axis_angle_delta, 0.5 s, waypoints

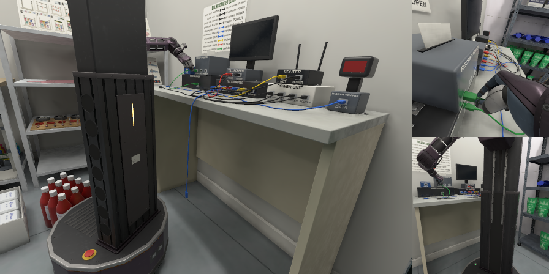R -99 -590 970, -33 -41 -85, -79 62 1, 0, tips 9 36 103, 13 50 106, 6 38 52, -8 36 47, -18 35 43. Base. Camera -684 530 939, 36 -88 -31, -92 -40 6

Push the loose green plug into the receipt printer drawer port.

position: 1.4 1.8 2.3; rotation: -0.06 0.03 1.00 10.9; gripper: 1.7; thumb: 0.4 -1.8 0.2; index: 0.0 1.0 -0.1; middle: -0.1 -0.1 0.9; ring: 0.0 -0.1 0.5; little: 0.0 -0.1 0.4
base: 0.0 0.0 0.0
